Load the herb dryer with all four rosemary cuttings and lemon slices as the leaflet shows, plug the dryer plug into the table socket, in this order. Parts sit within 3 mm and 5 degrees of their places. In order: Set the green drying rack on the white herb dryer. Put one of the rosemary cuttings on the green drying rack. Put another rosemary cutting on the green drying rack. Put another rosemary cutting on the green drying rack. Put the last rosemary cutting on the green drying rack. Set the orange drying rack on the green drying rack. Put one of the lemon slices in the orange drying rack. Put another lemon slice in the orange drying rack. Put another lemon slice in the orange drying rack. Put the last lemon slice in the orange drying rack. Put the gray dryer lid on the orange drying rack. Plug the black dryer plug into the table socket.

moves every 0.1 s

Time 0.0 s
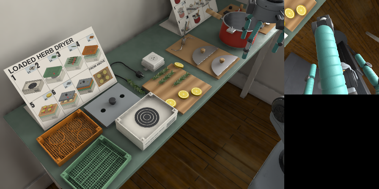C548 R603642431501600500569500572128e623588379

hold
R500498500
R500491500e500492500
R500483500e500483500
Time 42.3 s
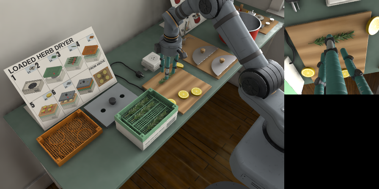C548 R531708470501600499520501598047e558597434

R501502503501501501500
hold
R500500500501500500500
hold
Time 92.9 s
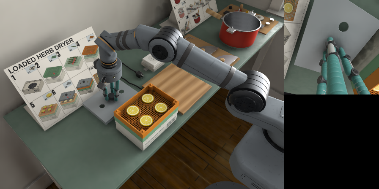C548 R465705430496600502590503544032e518614402

R502445498
R506446495500500500500
R516452489
R527460482
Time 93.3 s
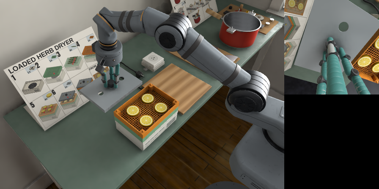C548 R467682428495600503590503544032e524599399

R536472475
R542483470
R545492469
R546497469
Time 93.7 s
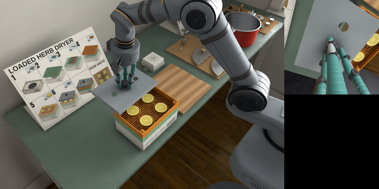C548 R484673416494600503590504544032e539579390

R545501469
R542504471499501498500
R532508478
R521510485
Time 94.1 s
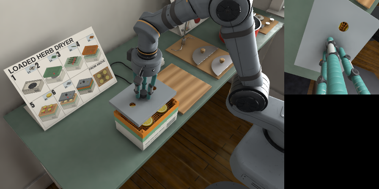C548 R501675404495600503590503543032e552570382

R510507493
R503503498
hold
hold
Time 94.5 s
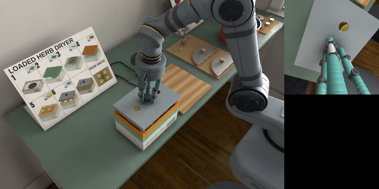C548 R504677402496600503590503543032e553570382

R500504500
R499510500
R499510501
R500507501
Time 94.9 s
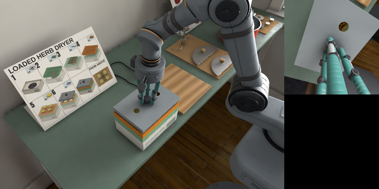C548 R504680402496600503590502543032e551571383

R501506500
R501506500
R500504500
hold
